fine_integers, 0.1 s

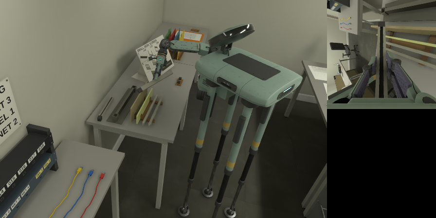R 558 137 249, -39 59 -71, 52 -49 -70, 24. Base. Camera -634 1243 1188, 57 -57 -59, -67 -74 8
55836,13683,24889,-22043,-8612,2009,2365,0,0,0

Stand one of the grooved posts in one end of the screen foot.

56457,16633,25088,-22756,-6609,2751,1291,-13,15,1
